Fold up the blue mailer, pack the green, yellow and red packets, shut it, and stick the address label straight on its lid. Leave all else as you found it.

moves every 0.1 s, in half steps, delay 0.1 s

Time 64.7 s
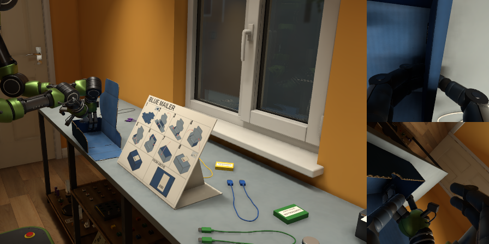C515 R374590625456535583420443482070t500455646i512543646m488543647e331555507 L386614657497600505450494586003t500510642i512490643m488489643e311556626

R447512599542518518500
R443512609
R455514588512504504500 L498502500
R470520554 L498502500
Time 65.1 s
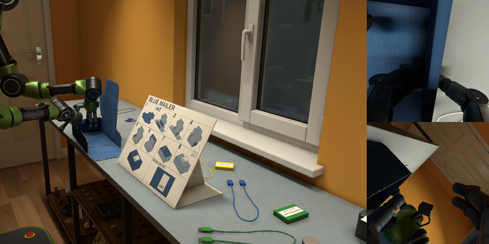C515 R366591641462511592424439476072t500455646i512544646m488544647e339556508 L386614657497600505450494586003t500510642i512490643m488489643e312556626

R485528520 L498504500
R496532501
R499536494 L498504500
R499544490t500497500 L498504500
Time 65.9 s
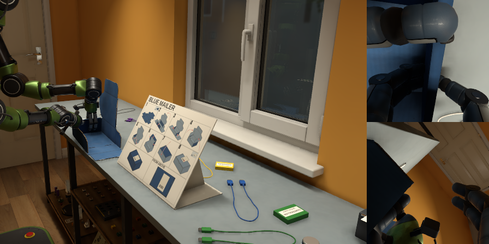C515 R366595644464508593422443474062t500465645i512544646m488544647e341557511 L386615657497600505450494586003t500510642i512489643m488489643e312556626

Rt500482500 Lt500476487i500518491m500518491
Rt500480500
Rt500478500 Lt500478488
Rt500476499 Lt500483492i500513494m500513494
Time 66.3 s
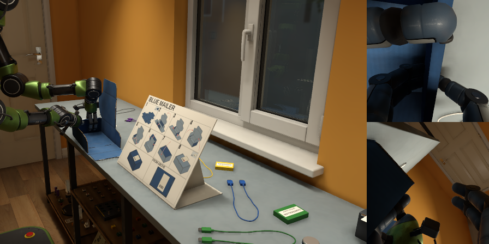C515 R366595644464508593422443474063t500464645i512544646m488544647e341557511 L386615657497600505450494586003t500510642i512489643m488489643e312556626

Rt500474499 Lt500494497i500505498m500505498
Rt500473498 Lt500501500i500499500m500499500
Rt500471498 Lt500502500i500498500m500498500
Rt500470497 Lt500500499i500500499m500500499
Rt500469497 Lt500501500i500499500m500499500
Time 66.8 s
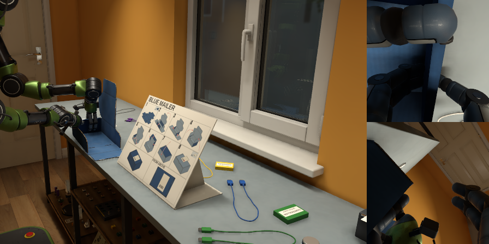C515 R366595644464507593422443474065t500462645i512544646m488544647e341557511 L386615656497600505450494586008t500512642i512487643m488487644e312556626

Rt500468496 Lt500502500i500497500m500497500
Rt500467496 Lt500503500
Rt500466496
Rt500465495 Lt500504501i500497501m500497501
Rt500464495 Lt500505502i500496502m500496502
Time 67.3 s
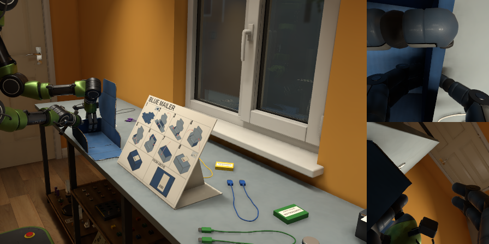C515 R365595644463507593422443474067t500460645i512544646m488544647e341557511 L386615656497600505450494586014t500515642i512484644m488484644e312556626

Rt500463494 Lt500506503i500495502m500495502
Rt500462494 Lt500505502i500496502m500496502
Li500497501m500497501
L502502502t500502501i500498501
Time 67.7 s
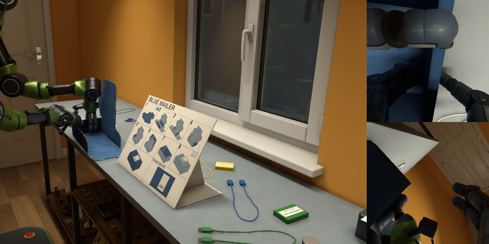C515 R365595643463507593422444474068t500459646i512544646m488544647e341557511 L386615656497600505450494586026t500522645i512479646m488479646e312556626

Rt500463493 Lt500502501
hold
hold
hold
L503504505
L503506507
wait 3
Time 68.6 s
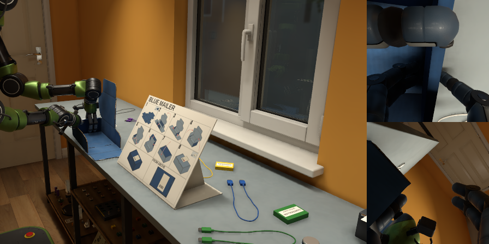C515 R365595643463507593422443474068t500459646i512544646m488544647e341557511 L386615657497600505450494586027t500523645i512479646m488479646e312556626

L502494502t500501500i500499500m500499500
L496456501496500499500t500509500i500490500m500490500
L487414504491500495500t500512500i500487500m500487500
L478388513472500484500t500511500
L470384524455500473500
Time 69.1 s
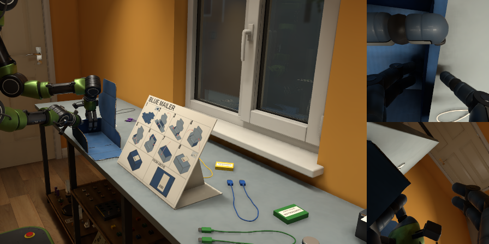C515 R365595643463507593422443474068t500459646i512544646m488544647e341557511 L385605657500600501449499586048t500533646i512468646m488468646e309557626

L469402534439500465500
L470420540431500459500
L475440545426498457500
L481452548426498457500
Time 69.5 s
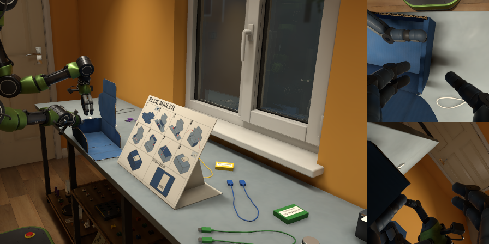C515 R365595643463507593422444474068t500459646i512544646m488544647e341557511 L381592660517594472452533581053t500535646i512466646m488466646e303558630

L484460550424498456500
L490464551426498457500
L496468554424498454500
L503470559426498455500
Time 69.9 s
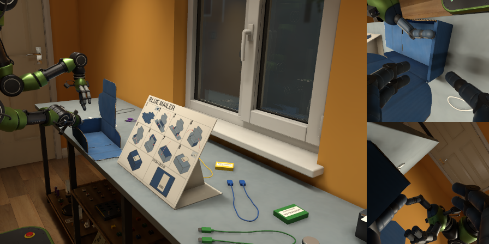C515 R365595643463507593422444474068t500459646i512544646m488544647e341557511 L378585666537570439464572559053t500536646i512466646m488466646e302557637

L520474570426500455500
L543474581430500455500
L572480589443500463500
L595486585457498473500
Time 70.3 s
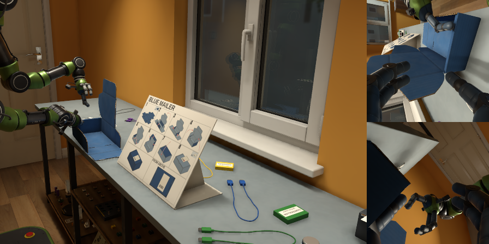C515 R365595643463507593422444474068t500459646i512544646m488544647e341557511 L383579678550526417487597522053t500536646i512466646m488466646e308553651

L593492542
L580498492
L556502450
L534502432
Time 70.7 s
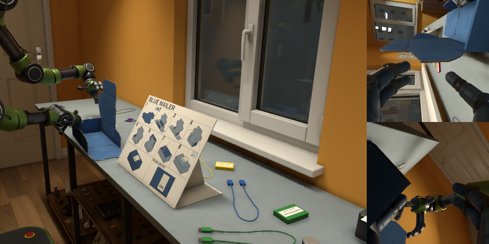C515 R365595644463507593422443474068t500459646i512544646m488544647e341557510 L396578681552514416493599512053t500536646i512466646m488466646e315547659

L496500435500496500500
L462500444500492500500
L440504453500486500500
L436508454498484500500
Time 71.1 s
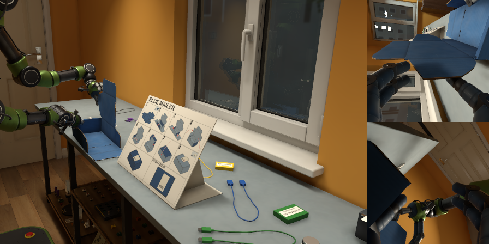C515 R365595644463507593422443474068t500459646i512544646m488544647e341557511 L394578672554514417493599512053t500536646i512466646m488466646e309553649

L446512454498480500500
L461512452498478500500
L478508446498474502500t500499500
L494502443498472502500
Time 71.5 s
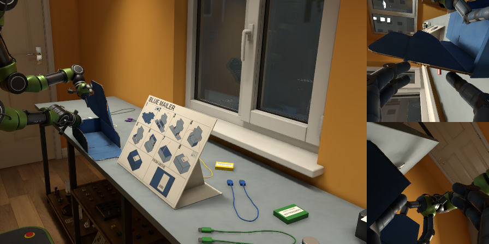C515 R365595644463507593422443474068t500459646i512544646m488544647e341557511 L386579664564514425491599511054t500536646i512466646m488466646e299558637

L515494440498468502500
L535488441498464500500
L554486447498464500500t500499500
L565488459498466500500
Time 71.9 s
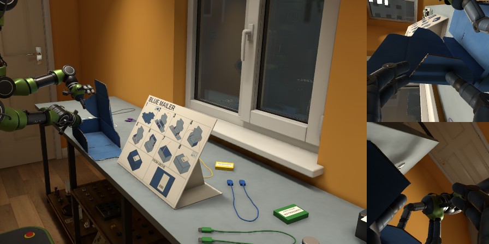C515 R365595644463507593422444474068t500459646i512544646m488544647e341557511 L388578657575514436489599510053t500536646i512466646m488466646e291560626

L554492474498476500500
R499536494t500466495i500498501m500498500 L532496491t500499500
R499532494 L492504513500508500500
R497522493t500483499i500496500m500496500 L462508537500526500500
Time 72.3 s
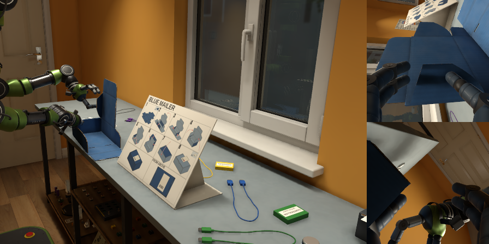C515 R365595644463507593422444474068t500459646i512544647m488543647e341557511 L395576652583514446488599508053t500536645i512466646m488466646e289560624

R496484499t500502500i500496500m500496500 L456510564500542500500t500499500
R499450496t500498500i500499500m500499500 L459510583500548500500
R514440462 L444506577508548503500
R534444420495502505500t500499500i500501500 L419502553517546509500
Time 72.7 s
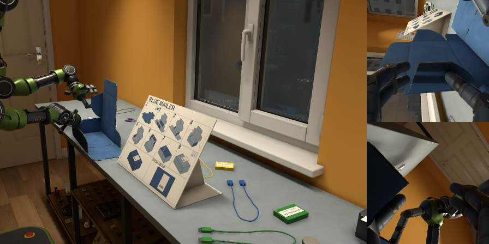C515 R365592643463510592423441475066t500457646i512540647m488540647e340557509 L389578661570514430490599510052t500535645i512466646m488466646e297559635

R546466383494510511500t500501500 L409504515532548513500t500501500
R552478366491522519500 L419504484544550517500
R556484367483540534500 L442508465555556514500
R559488371477558547500 L464510456557558510500
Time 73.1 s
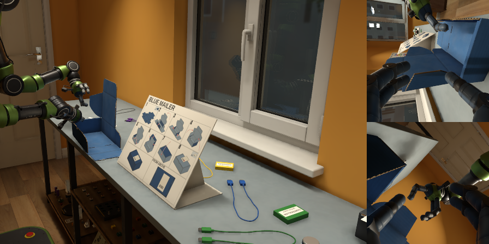C515 R372586627468512594426435483067t500457646i512541647m488541647e326552501 L376579664549531419489595529053t500535645i512466646m488466646e298558637

R557490385469572558500 L481512453556562506500
R553492399466582564500 L491512452554564502500
R552492409462588567500 L497510453553564498500
R553492413462590567500 L501508454556562492500
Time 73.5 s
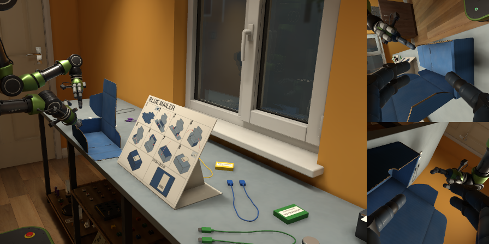C515 R382584608502525597455414523066t500458646i512541647m488541647e316545494 L372582656518560422503579561053t500536645i512466646m488466646e300558634

R557498413459592569500 L505508454556560488500
R557508417462590567500 L509508455555560482500
R558538426462586563500 L513508455554560480500
R554570437467576558500 L516508458552560475500
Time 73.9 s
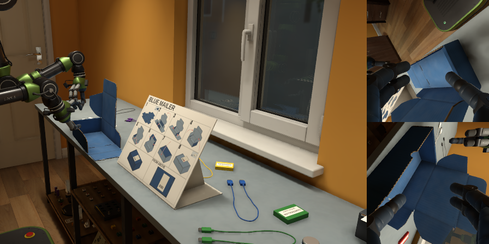C515 R391585596529547584499413549066t500458646i512541647m488541647e316546496 L373583651501578437527560575053t500536645i512466646m488466646e298559629

R544604460476554541500 L520512459552558473500
R533622481 L524516459551558471500
R517598494 L531520456551558469500
L535526455551558469500
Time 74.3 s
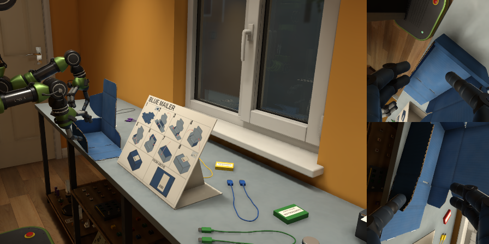C515 R398603590538564567532423555066t500458646i512541647m488541647e319550503 L377586644497594465561529574053t500536645i512466646m488466646e292560624

R502522498 L545538454549556471500
L555556458542550474500
R500502500 L561582469529536482500
L562606479
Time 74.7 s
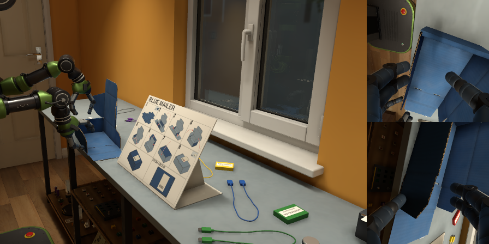C515 R399605590539564566532423555066t500458646i512541647m488541647e320551504 L384592639503599487581505559053t500536645i512466646m488466646e286560622

L548626491
L531634496
L514614500
L504584501
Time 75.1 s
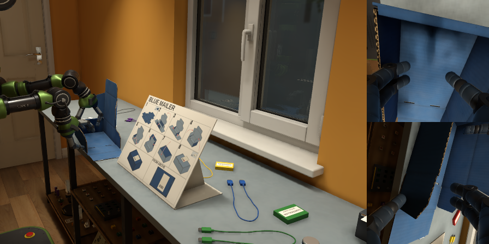C515 R399606590539564566532423555066t500458646i512541647m488541647e320551504 L391611637505600492584501554053t500536645i512466646m488466646e288560622

L500548500
hold
L496518499i500500501
hold
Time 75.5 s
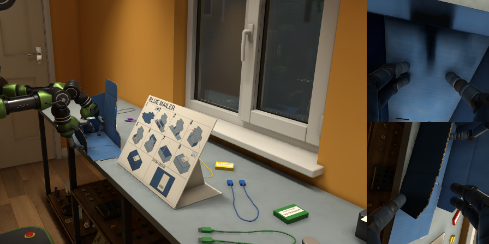C515 R398605590539564566532423555066t500458646i512541647m488541647e320551504 L392617637505599491584500554053t500536645i512465645m488466646e289560622

Li500500502
hold
hold
Li500500503
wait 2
Lt500501500
Li500499503
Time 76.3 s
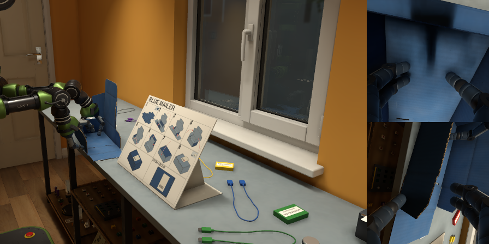C515 R398605590539564566532423555066t500458646i512541647m488541647e320551504 L392617637505600491584501554053t500536645i512466646m488466646e289560622

Lt500501501
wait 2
R525500520500482500500
R545498537500460500500 Li500498503
R554496557500440500500
R545496567500428500500
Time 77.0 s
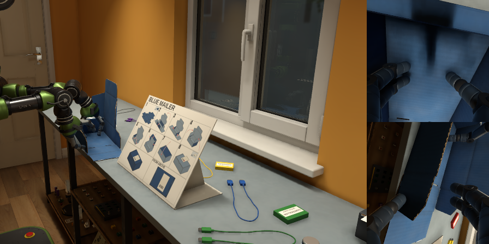C515 R402605593531564570526423559067t500457646i512541647m488541647e324554511 L392617637505600492584501554053t500536646i512466646m488466646e289560622

R525496577500422500500
R504496580500418500500
R480498578500416500500 Lt500501499i500497502
R459498571500418500500t500502500
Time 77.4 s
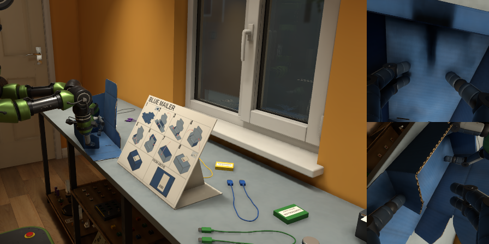C515 R405605604500564577500423564067t500457646i512541647m488541647e337558522 L392617637504600491584501554053t500536646i512466647m488466646e289560622

R441500558500424500500t500502499
R431500542500434500500
R444502526500456500500t500502499 Lt500499500
R470500512500478500500t500502500
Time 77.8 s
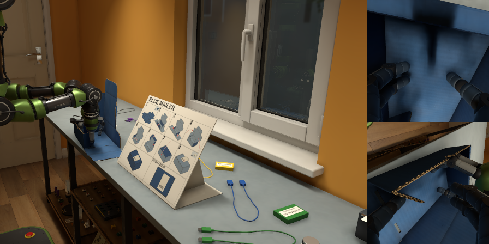C515 R394605613468564570473423558066t500458645i512541647m488541647e344559526 L392617637504600491584501554054t500537645i512465646m488466646e290560622

R515500496500510500500
R549498483500536500500
R568498464500562500500
R567498443500576500500
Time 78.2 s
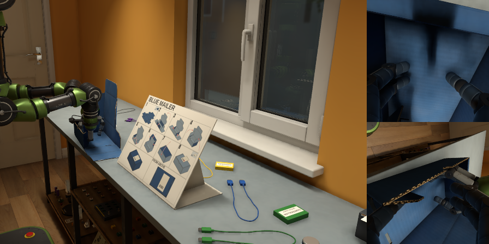C515 R399605612477564573480423561065t500459645i512541647m488541647e343559526 L392617637504600491584501554053t500536645i512465646m488466646e290560622

R549500426500584500500 Lt500500501
R534500420500578500500t500499501
R533500426503536496500
R545498440506490489500t500499500
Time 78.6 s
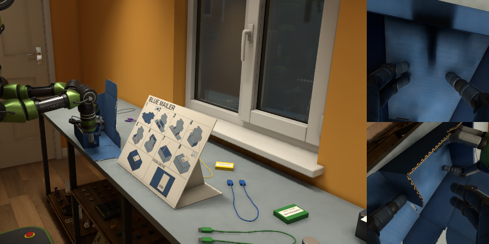C515 R406605602505564576504423564065t500459646i512541647m488541647e333558520 L392617637504600491584501554053t500536646i512465646m488466646e289560622

R555498456509454477500
R561502469510440463500
R560506479509440451500
R557510484511444441500
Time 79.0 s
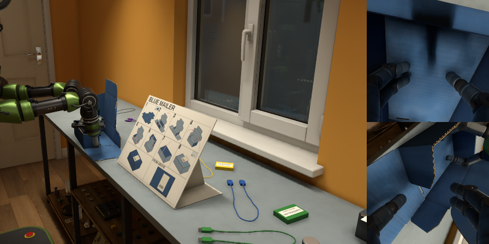C515 R414605595497560580482421559066t500458645i512541647m488541647e335558525 L392617637505600491584501554053t500536646i512465646m488466646e289560622

R556512492511448437500 Lt500500499
R559512499514452433500
R570512508514458435500
R572512521513464439500
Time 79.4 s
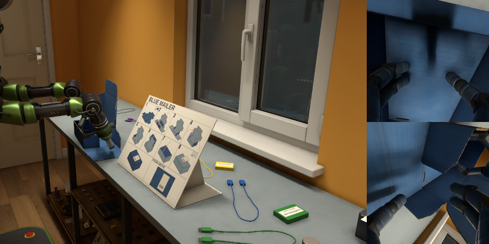C515 R423606594492556583442430542066t500458645i512541647m488541647e336559527 L392617637504600491584501554053t500536645i512465646m488466646e289560622

R545508553508474457500 Li500497503
R504504580
R458498567502502498500
R430492536504514515500
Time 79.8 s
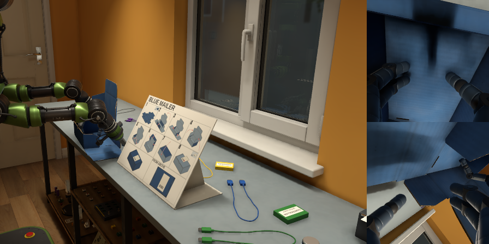C515 R429607602493554584423444529066t500458645i512541647m488541647e340559527 L392617637504600491584501554053t500536645i512465646m488466646e290560622

R419490512504522527500
R422488511504522531500
R429490526497518532500
R441492544493510531500
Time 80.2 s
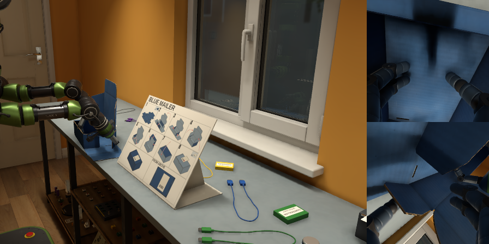C515 R417606605495552586434434536067t500457645i512541647m488541647e333558522 L392617637504600491584501554053t500536645i512465647m488466646e290560622

R458492563487506534500
R477494575484504538500
R498494583482504538500t500502501
R512498583485502534500
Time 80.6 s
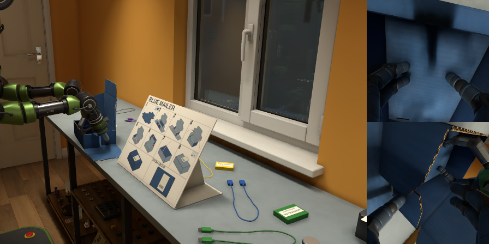C515 R410605614489555583448426543067t500457645i512541647m488541647e341559525 L392617637504600491584501554053t500536645i512465647m488466646e290560622

R515498561489502523500t500502500
R509498532494500511500t500502500
R492498487503498496500 Li500497502
R479500448509496481500
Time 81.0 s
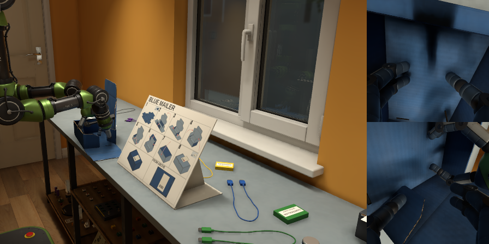C515 R412605623483559579458423548066t500458646i512541647m488541647e348560531 L392617637504600491584502554053t500536645i512465647m488466646e290560622

R483502421515496468500
R497504411518496460500
R520506418518496460500t500499500
R539506425515496466500t500502500i500497500m500497500
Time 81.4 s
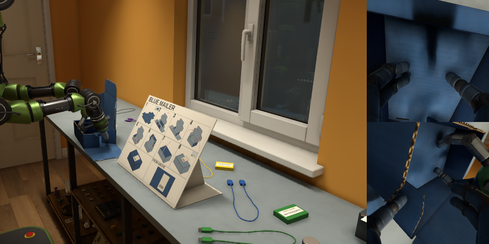C515 R411605610491554584443428540065t500459646i512541647m488541647e335558522 L392617637504600491584501554053t500536645i512465646m488466646e290560622

R555500415t500508498i500494499m500494499
R562494396503500492500t500502500i500497500m500497500
R561488378494502513500t500510498i500492499m500492499
R554486368485504530500t500497500i500501500m500501500
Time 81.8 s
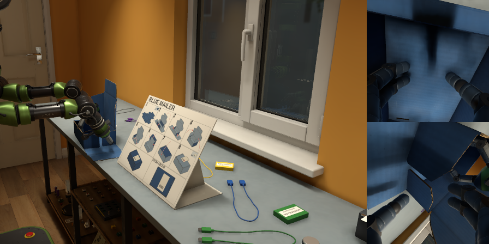C515 R419605598494551586437432537057t500463645i512537646m488537646e332558525 L392617637504600491584501554053t500536645i512465646m488466646e290560622

R541490375476504551500i500501500 Li500497503
R529500387472504565500t500495501
R520524408470504568500
R513542425472504565500
